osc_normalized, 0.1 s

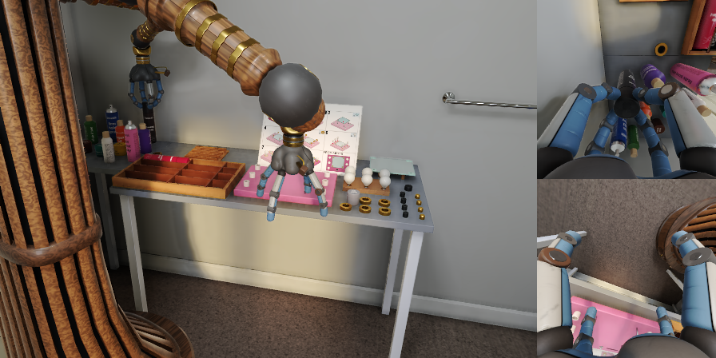R 410 -458 96, 0 0 -100, 0 100 0, 195, tips 0 -110 179, 109 0 179, 0 109 179, -109 0 179. L 697 464 203, 1 0 -100, -42 -91 0, 40, tips 0 29 178, 28 0 178, 0 -31 178, -32 -1 178. Base. Camera -559 -1001 653, 77 50 -40, 55 -84 2

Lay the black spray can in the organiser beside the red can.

[0.000, 0.000, 0.000, 0.000, 0.000, 0.000, -1.00, 0.000, 0.000, 0.000, 0.000, 0.000, 0.000, 0.000, 0.000, 0.000, 0.000, 0.000, 0.000, -0.003, -0.002, 0.148, 0.000, 0.000, 0.000, 0.74, 0.000, 0.000, 0.000, 0.000, 0.000, 0.000, 0.000, 0.000, 0.000, 0.000, 0.000, 0.000, 0.000, 0.000, 0.000]
